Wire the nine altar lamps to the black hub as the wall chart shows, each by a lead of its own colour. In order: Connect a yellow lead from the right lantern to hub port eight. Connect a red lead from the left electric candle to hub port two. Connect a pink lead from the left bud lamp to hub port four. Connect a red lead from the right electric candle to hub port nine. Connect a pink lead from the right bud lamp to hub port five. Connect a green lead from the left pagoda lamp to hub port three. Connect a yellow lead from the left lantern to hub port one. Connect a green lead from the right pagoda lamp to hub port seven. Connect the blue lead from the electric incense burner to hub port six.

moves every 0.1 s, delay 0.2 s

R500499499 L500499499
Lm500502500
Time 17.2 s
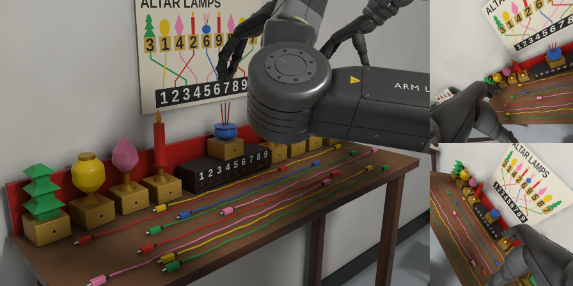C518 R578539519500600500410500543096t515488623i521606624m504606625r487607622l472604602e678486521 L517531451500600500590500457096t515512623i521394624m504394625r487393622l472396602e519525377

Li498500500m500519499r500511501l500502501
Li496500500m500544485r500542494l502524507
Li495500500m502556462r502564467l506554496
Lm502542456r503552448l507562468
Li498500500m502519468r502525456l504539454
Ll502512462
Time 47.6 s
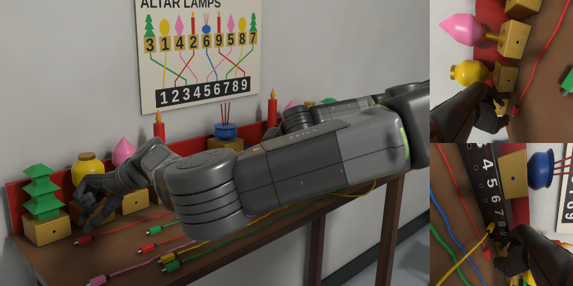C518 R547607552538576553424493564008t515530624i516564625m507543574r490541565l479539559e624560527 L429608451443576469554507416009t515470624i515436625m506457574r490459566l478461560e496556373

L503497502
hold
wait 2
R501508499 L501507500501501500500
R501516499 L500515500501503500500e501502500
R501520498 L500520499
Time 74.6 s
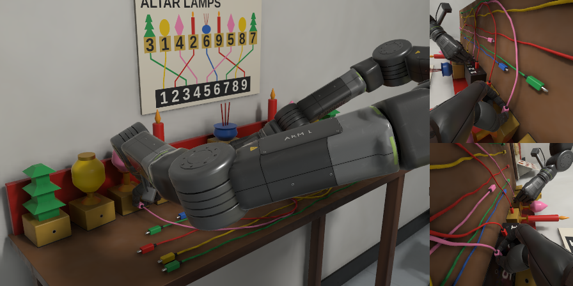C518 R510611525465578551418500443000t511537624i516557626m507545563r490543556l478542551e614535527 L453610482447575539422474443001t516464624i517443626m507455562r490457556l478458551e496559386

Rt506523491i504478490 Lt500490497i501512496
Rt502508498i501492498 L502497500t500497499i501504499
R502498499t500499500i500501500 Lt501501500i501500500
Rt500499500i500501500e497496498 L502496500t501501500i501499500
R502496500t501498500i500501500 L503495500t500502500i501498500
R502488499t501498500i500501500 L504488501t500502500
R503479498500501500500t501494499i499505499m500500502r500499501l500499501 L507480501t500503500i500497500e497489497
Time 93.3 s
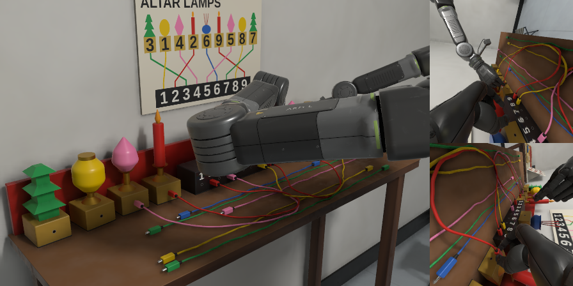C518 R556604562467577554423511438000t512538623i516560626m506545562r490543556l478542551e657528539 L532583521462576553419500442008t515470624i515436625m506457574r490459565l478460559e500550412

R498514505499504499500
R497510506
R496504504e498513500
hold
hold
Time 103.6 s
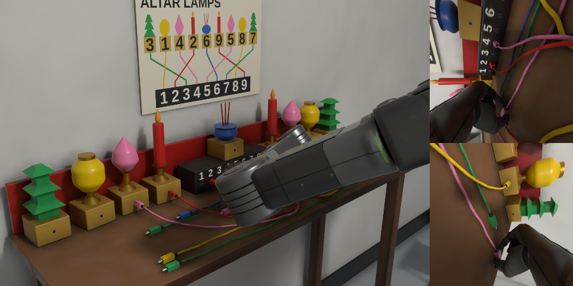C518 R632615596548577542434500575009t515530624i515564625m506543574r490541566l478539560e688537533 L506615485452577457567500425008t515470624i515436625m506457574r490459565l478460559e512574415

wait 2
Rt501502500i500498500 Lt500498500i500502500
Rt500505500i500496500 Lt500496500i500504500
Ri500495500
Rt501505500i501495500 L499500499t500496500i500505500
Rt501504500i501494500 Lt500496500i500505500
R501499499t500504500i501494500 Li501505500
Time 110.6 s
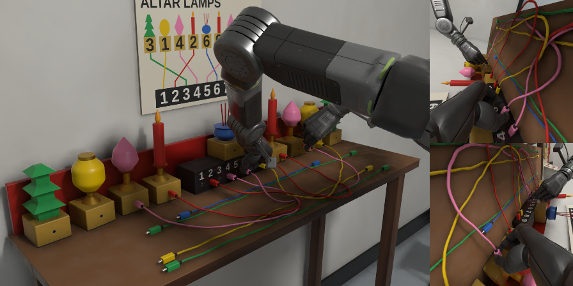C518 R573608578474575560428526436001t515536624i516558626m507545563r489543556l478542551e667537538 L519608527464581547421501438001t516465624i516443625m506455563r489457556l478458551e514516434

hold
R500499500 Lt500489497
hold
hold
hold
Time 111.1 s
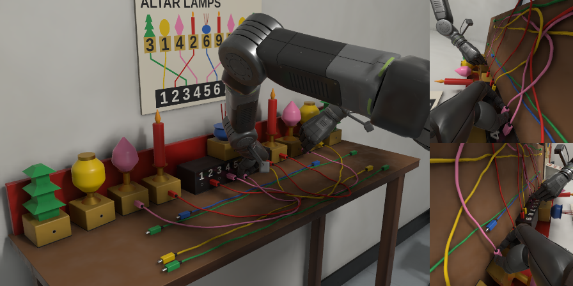C518 R572610580474575560428526436001t515536624i516558626m507545563r489543556l478542551e666538538 L518611528465581546421500439001t516465624i516443625m506455563r489457556l478458551e515518435

R499498499 L499498499
R498499500 L498497499
R497499501 L497497500
R497499502 L497498501e501502502
L498499501e500504502
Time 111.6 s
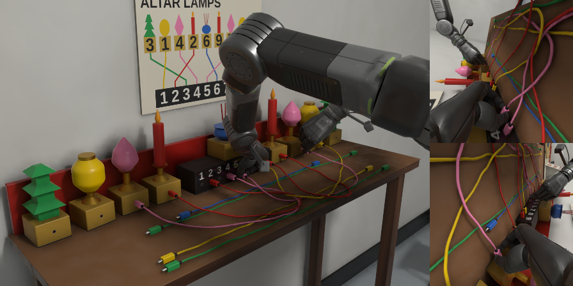C518 R572610580474575560428526436001t515536624i516558626m507545563r489543556l478542551e665539538 L517610528465581546421500439001t515465624i516443625m506455563r489457556l478458551e515517436

R498498501 L498499501e500504502
hold
L499498500
Rt501513495i502486495 Lt501486495i502512495
Rt502516494i503484494 Lt501484494i502515494
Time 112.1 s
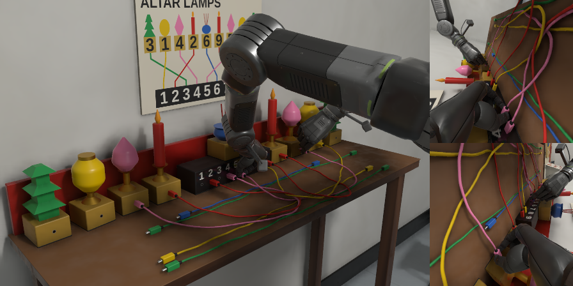C518 R571610581474575560428526436001t515536624i516558626m507545563r489543556l478542551e664539538 L517610529465581546421500439001t516465624i516443625m506455563r489457556l478458551e515518436

Rt502518493i503482492 Lt502481493i503517493
Rt503525489i505475488 Lt502475489i504524489
R499499500t503528487i505472486 L499499500t503472488i506527487
R499499501t503525489i505475488 L498499500t502475489i504525488
R498499502t502521492i504478491 L498499501t502479492i503521491
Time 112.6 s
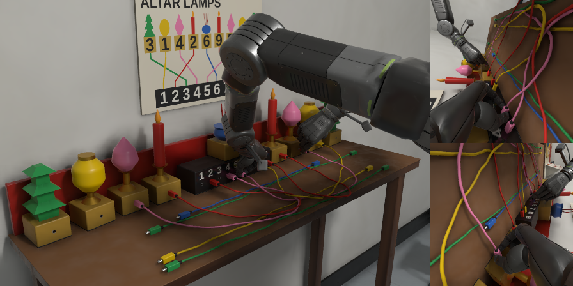C518 R571610581474575560428526436000t516537624i516558625m507545563r489543556l478542551e664539538 L516610529465581546421500439000t516464624i518443625m506455563r489457556l478458551e515518436

R497499502t503523490i504475489 L496500501t502476490i505524489
R496499503t503526488i505473487 L495500502t502474488i505526487
R496499503t503528487i506471485 L495500502t502472487i505528486
R496499504 L494499503
R496499504 L494500503t502473488i505528486
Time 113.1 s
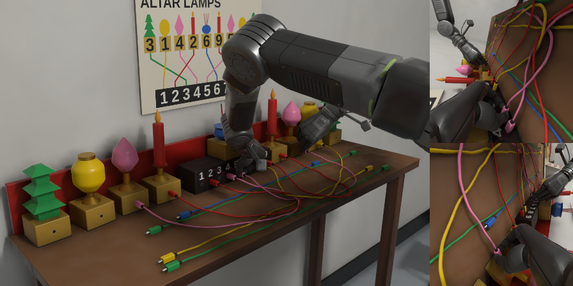C518 R570610582474576560428526436000t516537624i516558626m507545563r489543556l478542551e663540538 L516610530465581546420501439000t516463624i516443625m506455563r489457556l478458551e516518437

R496499505i505472486 L494500504
R496500504 L494500504
R497499503
R498499502 L495499501
R499500501 L497499500e496503496
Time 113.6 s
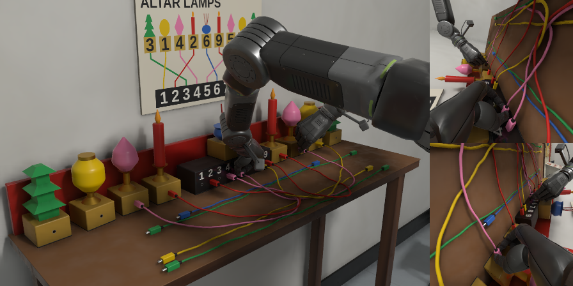C518 R569610583474576560428526436000t517537624i517558625m507545563r489543556l478542551e662541539 L515610531465582546420501439000t517463624i516443625m506455563r489457556l478458551e516519437

R500499499 L498499498
R501499497 L501499497
R502499497 L502499496
L502498497
Rt501524489i504474488 Lt500480492i504522491
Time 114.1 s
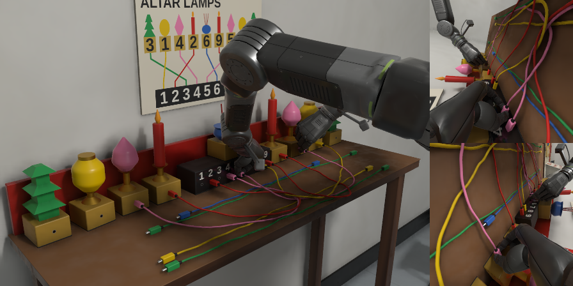C518 R570610583474575560428526436000t516537624i517558625m507545563r489543556l478542551e663540538 L515610531465581546421500439000t516463624i516443625m506455563r489457556l478458551e514520435

Rt501516494i503482493 Lt499488496i502514495r500500499
Rt500512496i501486495 Lt500487495i503515494
Rt501512496i501486495 Lt500484494i503518493
Lt501480492i504521491
Lt501477491i504523490
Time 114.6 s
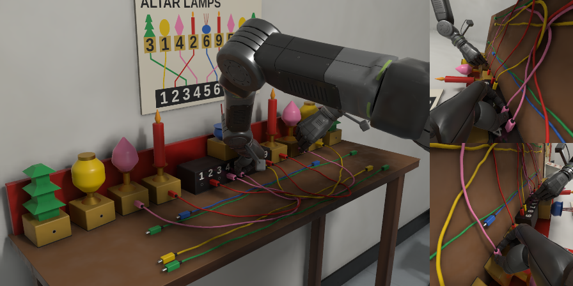C518 R570610583474575560428526436000t515537624i516558626m507545563r489543556l478542551e663540538 L515610530465581546421500439000t515464624i516443625m506455563r490457556l478458551e514520435

Lt502475489i505526487
Rt501510497i502489496 Lt502480492i504521491
R500498498t501503499i501496499 Lt501493498i501507498
R500497498t500499500i500501500 L501497498t500501500i500499500
Rt500499500i500501500 Lt500501500i500499500e499501499
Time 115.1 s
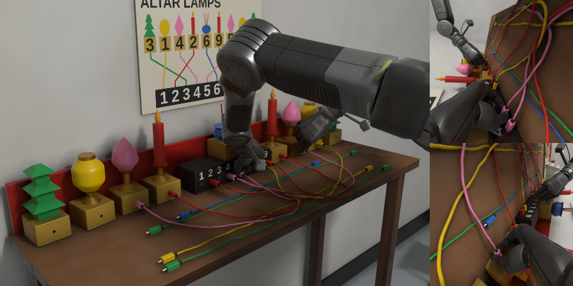C518 R570611583474575560428526436000t515536624i516558626m507545563r489543556l478542551e663540538 L515610530465581546421500439000t515464624i516443625m506455563r490457556l478458551e514520435

R499495497t500498500i499502500 L500495498t500502500i500498500
R498488496t500498500i499502500 L500488498t500502500i499498500
R498478493500501500500t500495500i499504500m500500502r500499501l500499501 L500478497500499500500t500504500i499496500e501484496
R503466490500503501500t500496500r500499502 L501466491500497500500t500503500m500500501r500501501l500500501
R512458486500507501500m500499507r500498506l501498505e521473498 L502458481500493501500m500501505r500502504l500502504
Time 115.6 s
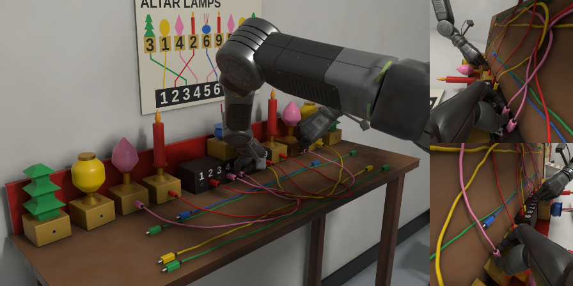C518 R569608582474575560428526436005t515533624i515561626m507545563r489543556l478542551e664538539 L516607530465581546421500439005t515467624i516440626m506455563r490457556l478458551e514517434

R526453480501515503500m500497506r500499504l501499504 L503454464500485501500m500501504r501503505l500501503
R537456474501522504500i500500499m499499507 L503458447500477501500m500501507r500501506l501502505
R543470470500527505500m499500505r501498503l501499503e549493487 L499471435501472501500t500501500l501500503
R543484471500530505500r501498503 L495485430500469501500r500500502l500500503e469506440
R542495474500531505500m500500502l501499503 L487496428500468502500m500499503r500500502l500500502e466529440
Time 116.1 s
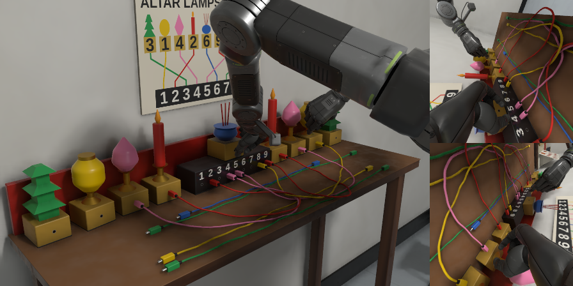C518 R580589574484574566415524453008t515530624i515564625m506543571r490541561l478540555e681527535 L516589515454581538436500423008t515470624i515436626m507457569r490460562l478460556e508500416

R539497476501531506500r500500502l500500502 L481500427499468502500m500500502r500500502e471534442
R539500477501531506500m500500501 L477502426499469502500m500500502r500500502l501500501e477537443
R538500477501531506500 L476501427499469502500m500500502r500500502l501500501
R537500479501530506500r500501501 L474502427499469502500
R535500480501530505500 L472503428500469502500e496517453
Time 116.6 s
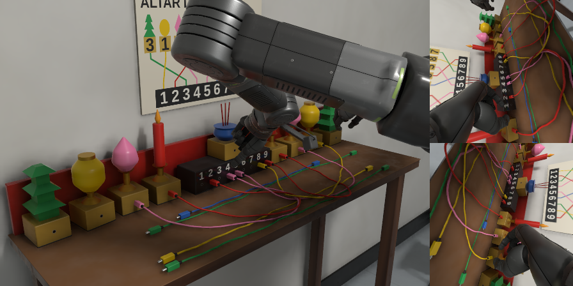C518 R600587562511573567401515499009t515530624i515564625m506543574r490539565l479539559e696531529 L508586481440579511481499402009t515470624i515436626m507457573r490460565l478460558e495514388

R534501483501530505500 L469504429499469501500l500501501e498523451
R531502485501530505500 L466504431499469502500e501520451
R528503489501530505500 L463505433499468502500e506519455
R525507492500530505500 L461508438499469502500e507520458
R518517498500526504500 L463519451499473501500
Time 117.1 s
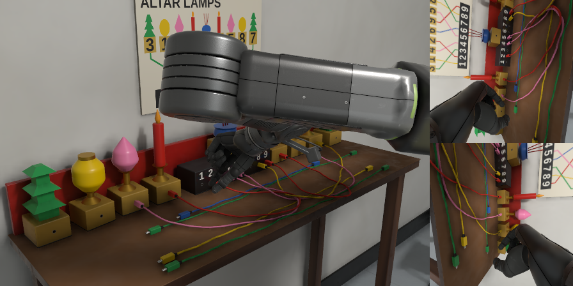C518 R617588553534574558411505546009t515530624i515564625m506543574r491540566l479539559e698533528 L494587447440578481530500405009t515470624i515436626m507456574r490460566l479461560e495523365

R510529502500520502500 L468530466499479501500
R504538505500514501500 L478538480499486501500
R502539504500509501500 L485539488499491501500
R501533502500505501500 L492533493499495501500e498518507
R501524501500503500500 L495525495500497500500
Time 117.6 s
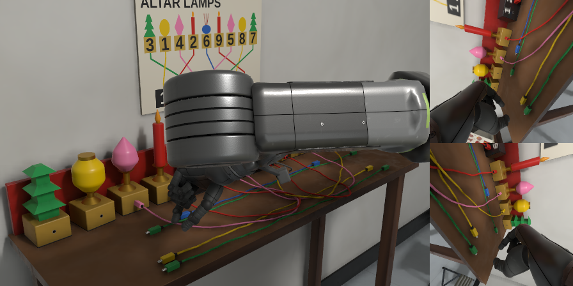C518 R624599552547576544432500574009t515530624i515564625m506543574r491540566l479539559e691538532 L480599428449577461561500421009t515470624i515436626m507456574r490460566l479461560e496531358

R500513500 L498513497500498500500
hold
hold
R501499500
hold
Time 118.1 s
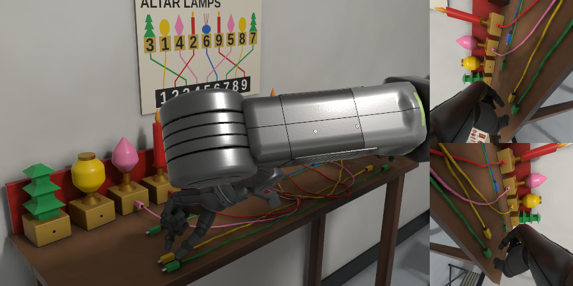C518 R624608552549576542435500576009t515530624i515564625m506543574r491540566l479539559e688540533 L478607426451576458565500424009t515470624i515436626m507456574r490460566l479461560e495535360

hold
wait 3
R500500501 L500500501
hold
hold
hold
